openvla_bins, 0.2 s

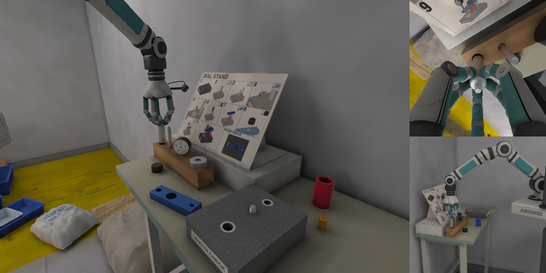R -165 -58 782, 3 95 32, -73 24 -64, 20, tips 0 -17 145, 17 -6 146, 10 15 146, -11 14 145, -16 -5 146. Camera 342, -2 -95 -32

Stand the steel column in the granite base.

128 126 127 128 128 128 30 128 128 128 128 128 128 128 128 128 128 128 128 128 128 128
